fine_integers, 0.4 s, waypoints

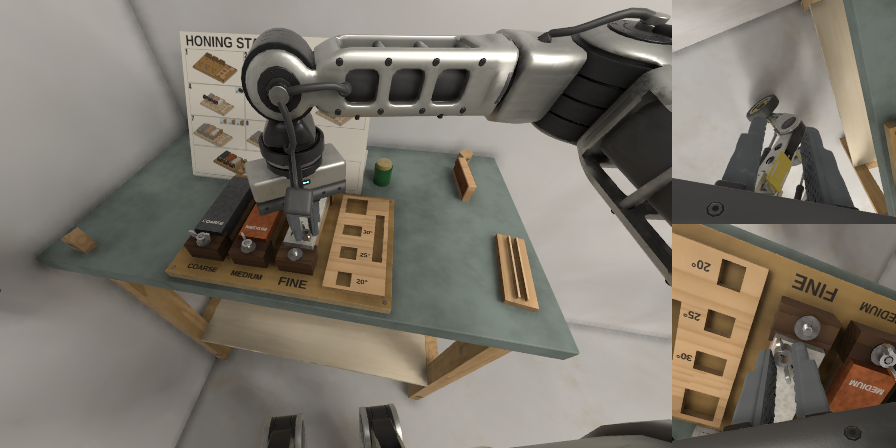R 365 19 98, 0 0 -100, -31 95 0, 15. L 270 389 131, 0 0 -100, 67 -75 0, 30. Base. Head -5 48. Camera 118 -6 382, 66 -6 -75, -9 -100 0
36482,1913,9787,-4921,31020,-75,1463,27009,38922,13114,29327,11188,-18,2953,0,0,0,-867,8427

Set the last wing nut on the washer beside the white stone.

35205,3901,9074,-8140,30312,-24,0,26999,38865,13163,29318,11209,-7,2953,-3,3,-2,-867,8427
